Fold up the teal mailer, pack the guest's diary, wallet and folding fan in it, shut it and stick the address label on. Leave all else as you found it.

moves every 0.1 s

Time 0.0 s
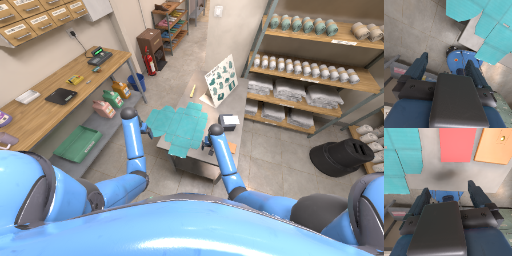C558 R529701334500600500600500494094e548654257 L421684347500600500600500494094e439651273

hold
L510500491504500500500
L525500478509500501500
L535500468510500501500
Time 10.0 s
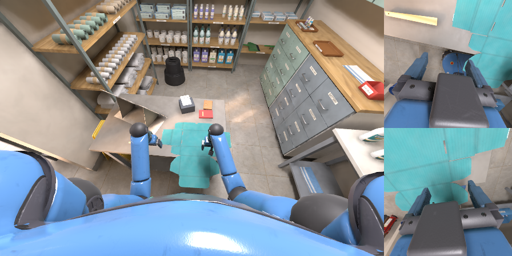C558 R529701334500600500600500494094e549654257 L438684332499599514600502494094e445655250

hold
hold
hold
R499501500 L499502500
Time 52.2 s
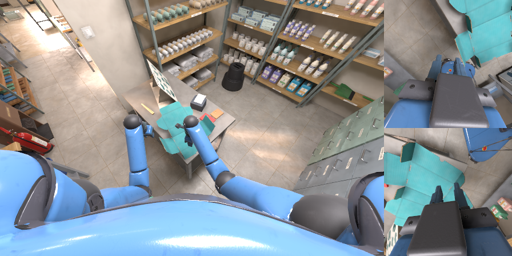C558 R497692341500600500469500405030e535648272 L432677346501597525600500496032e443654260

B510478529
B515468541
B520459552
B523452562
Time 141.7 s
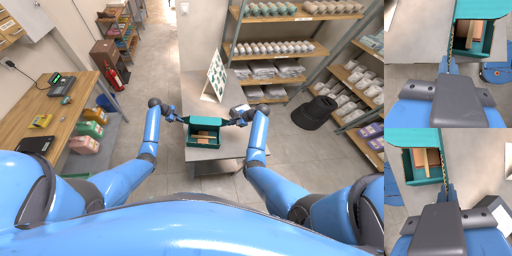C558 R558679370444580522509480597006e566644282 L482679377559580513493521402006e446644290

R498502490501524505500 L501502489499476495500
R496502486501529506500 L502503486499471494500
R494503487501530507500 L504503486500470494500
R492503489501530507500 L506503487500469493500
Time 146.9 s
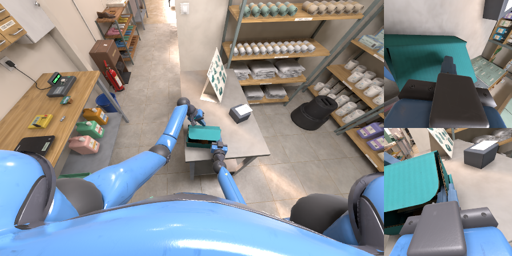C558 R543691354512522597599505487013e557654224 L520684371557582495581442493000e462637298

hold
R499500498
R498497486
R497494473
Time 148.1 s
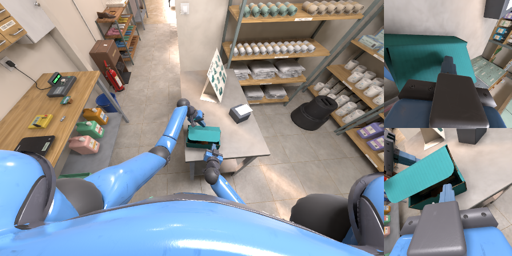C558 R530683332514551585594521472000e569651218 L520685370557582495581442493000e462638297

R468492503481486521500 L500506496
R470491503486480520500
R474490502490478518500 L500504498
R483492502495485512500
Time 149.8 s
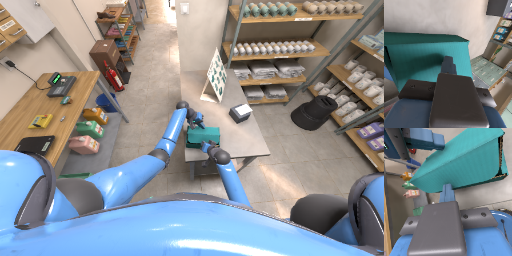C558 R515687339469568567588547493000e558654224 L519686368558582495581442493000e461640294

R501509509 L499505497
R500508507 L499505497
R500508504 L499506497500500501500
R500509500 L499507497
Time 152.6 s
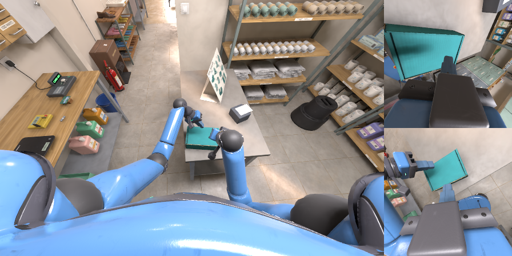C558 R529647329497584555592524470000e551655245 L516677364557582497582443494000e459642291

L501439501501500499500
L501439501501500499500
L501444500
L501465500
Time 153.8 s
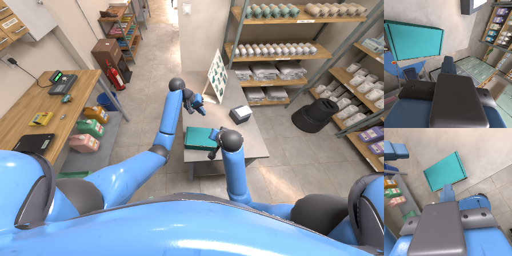C558 R530647330497583555592523470000e553655245 L517645364559581499580441494000e464637299

B515452524
B517445528
B518441530
B518440531
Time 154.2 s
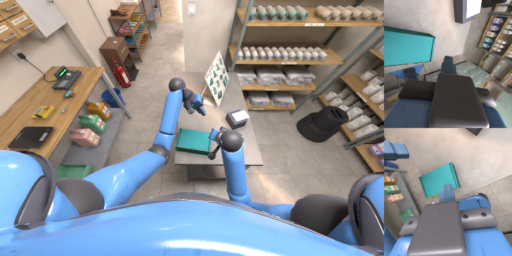C558 R529648329497584555592524470000e554655246 L516645364559581499581441494000e464637299

B518441531
B517445529
B515450526
B513458522
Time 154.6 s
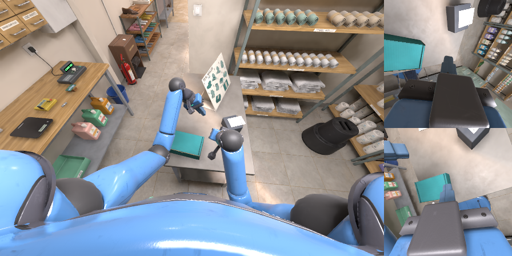C558 R529648329496584555592524470000e550655245 L516645364558581499581442494000e460637298

B510468517
B506480511
B502491505
hold
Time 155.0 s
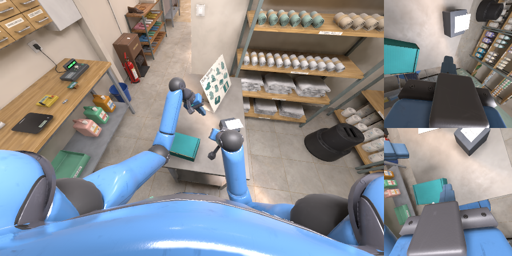C558 R529648329496584555592524470000e550655244 L516645364558581499581442494000e460637298

hold
hold
hold
hold
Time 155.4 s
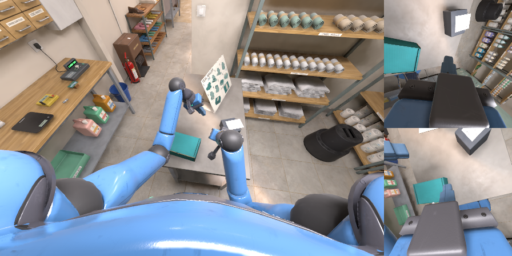C558 R529647329497584555592524470000e552655245 L516645364559581499581441494000e462637299

R501501500 L501501500
R499505500e500505500 L499505500e500505500
R499510499e500511501 L499510500e500511500
R499516499e500517501 L499516500e500517500
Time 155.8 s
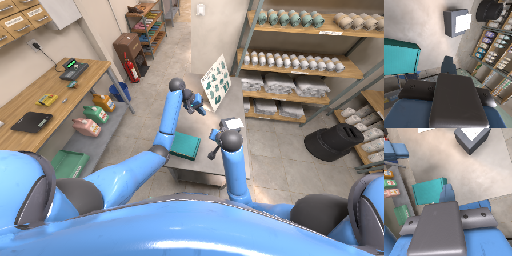C558 R529648329497584555592524470000e551656244 L516645364559581499581441494000e461638298

R500521501e500520499 L500521500e500520500
R501525501e501521496 L501525500e499522498
R501524500e501520496 L501524500e500522498
R500521500e501520498 L500522500e500521499
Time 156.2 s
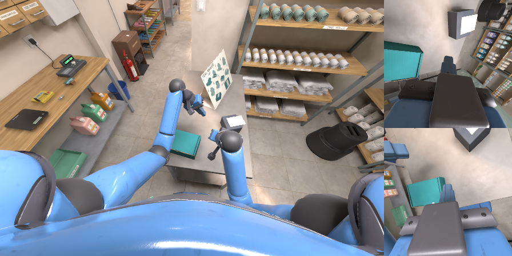C558 R529649329497584555592524470000e551655243 L516646364559581499581441494000e461638298

R500520499e500520500 L499520500e500520500
R500520499e500521500 L499520500e500521500
R500521500e500521500 L500520500e500521500
R500521501e500521500 L501520500e500521500
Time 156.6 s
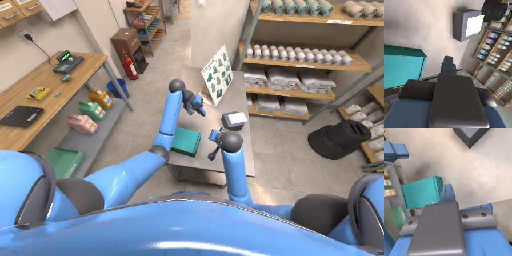C558 R529649329497584555592524470000e552655243 L516647364559581499581441494000e461638298

R500521500e500520500 L501521500e500521500
R500520500e500520500 L500521500e500521500
R500519500e500520500 L499520499e500520500
R500519500e500520501 L500519500e500520500
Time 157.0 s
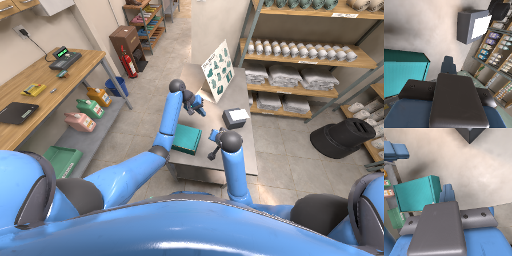C558 R529649329497584555592524470000e552655243 L516647364559581499581441494000e461638298

R500520499e500520500 L500519500e500520501
R500519500e500520501 L500519500e500520501
R500520500e500520500 L500520500e500520500
R500519500e500520501 L500519500e500520500
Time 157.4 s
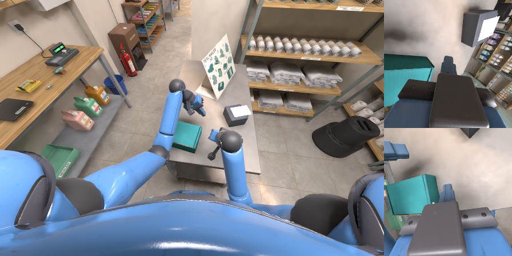C558 R529649329497584555592524470000e552655243 L516647364559581499581441494000e461638298

R500516500e499520503 L500516500e501519501
R500511500e498517506 L500511500e501516503
R500505500e499509504
hold
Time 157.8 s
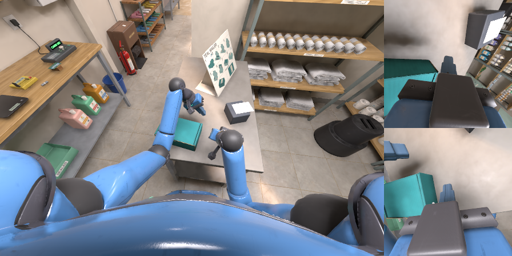C558 R529647329497584555592524470000e551655245 L516645364559581499581441494000e461637298

hold
hold
hold
R521501508500500500530 L500501500
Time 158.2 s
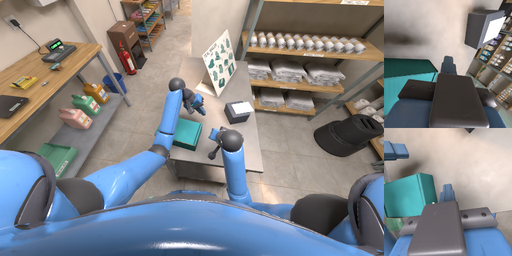C558 R529647329497584555592524470000e551655245 L516645364559581499581441494000e461637299

R543500516
R551500519
R551500520
R550501520
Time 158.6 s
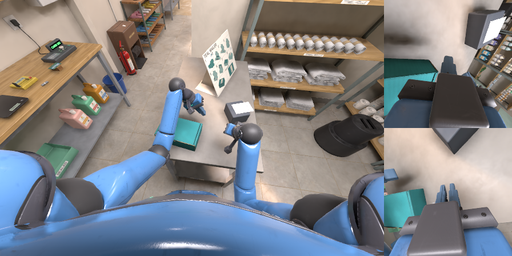C558 R549648337496584555592524470018e553655248 L516645364559581499581441494000e461637298

R548501520500499501500
R542503522497495506500
R536505523495490512500
R530506524497488519500
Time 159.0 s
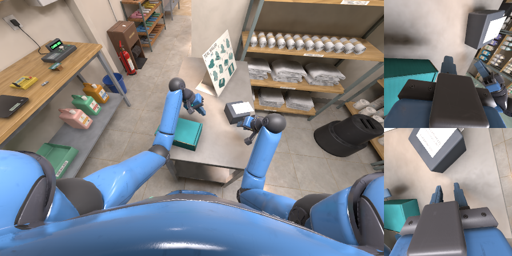C558 R568649347483585550592532476030e560653261 L516645364559581499581441494000e461637298

R527505524499489524500
R526504524499490528500
R525503524498492530500
R523502521497493529500
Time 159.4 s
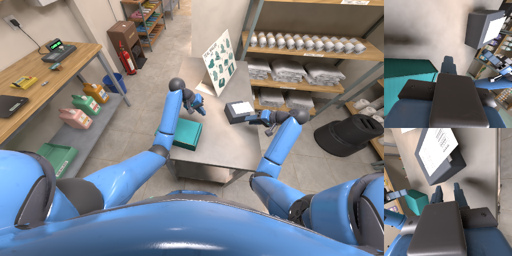C558 R579651358443570543574567488030e574646273 L516645364559581499581441494000e461637298

R520501518497493528500
R519501518499495527500
R521500521503501528500
R524499523506506529500
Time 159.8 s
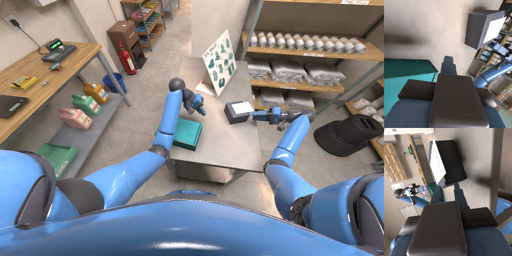C558 R587651365418545537545589491030e588637282 L516645364559581499581441494000e461637298

R524500522507509527500
R523500522507512525500
R519500518506511520500
R510501510503507510500
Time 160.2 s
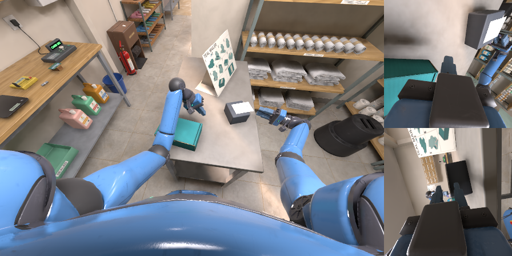C558 R599650375415502552502600499030e597628287 L516645364559581499581441494000e461637298

hold
R499501500
hold
hold
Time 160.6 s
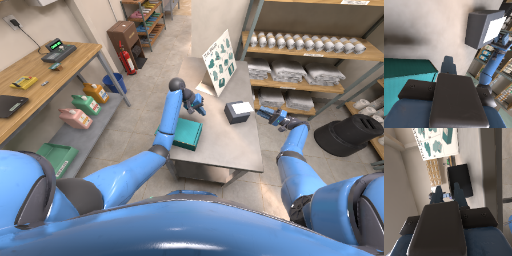C558 R599651376416500554500600500030e597628288 L516645364559581499581441494000e461637298

hold
hold
hold
R487500502
R476500504500499500500
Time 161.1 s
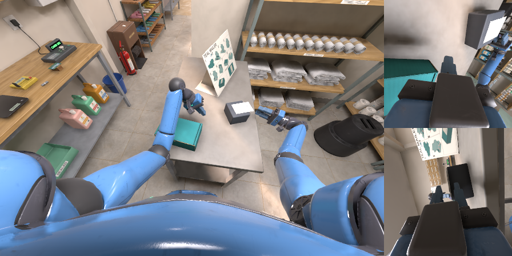C558 R596651377416500554500600500030e595630287 L516645364559581499581441494000e461637298

R476500504
R483500504
R490500502
R494500500
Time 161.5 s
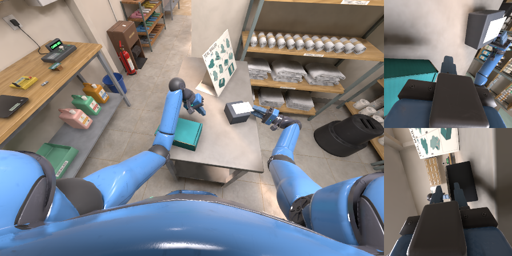C558 R589651378416500554500600500030e590634286 L516645364559581499581441494000e461637298

hold
hold
R500499500500500500470
hold
hold
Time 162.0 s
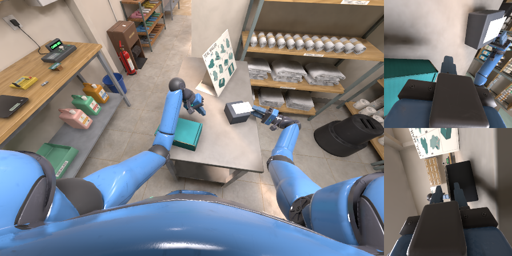C558 R589651378416500554500600500030e589634285 L516645364559581499581441494000e461637298

hold
hold
hold
hold
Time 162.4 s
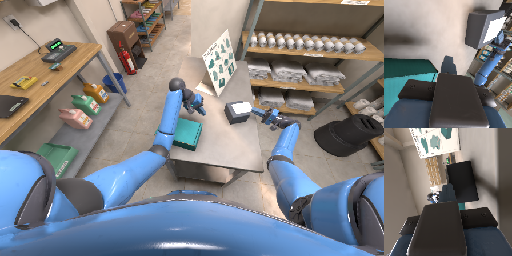C558 R589651378416500554500600500000e589634285 L516645364559581499581441494000e461637298

hold
hold
R502499500
R504497501
R509493502
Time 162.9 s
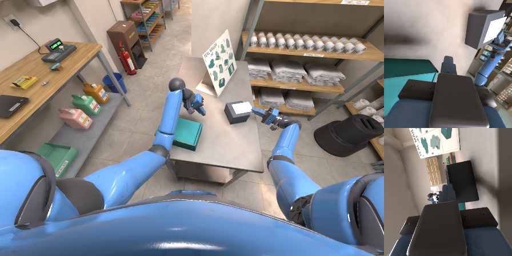C558 R589650378416500554500600500000e590634286 L516645364559581499581441494000e461637298

R513488502
R512482502
R510479502
R505486501
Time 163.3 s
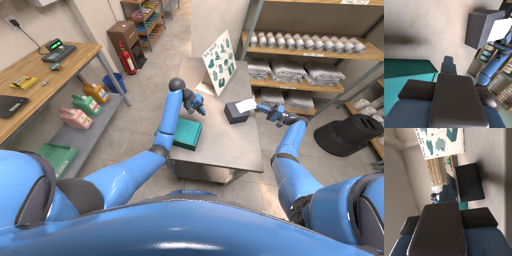C558 R594643379416500554500600499000e593631287 L516645364559581499581441494000e461637298

R501495501
hold
hold
R500475500
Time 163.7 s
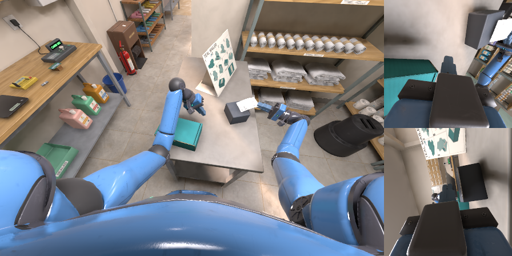C558 R595642379416500554500600499000e593631287 L516645364559581499581441494000e461637298

R500455500
R500466499
hold
R500499500
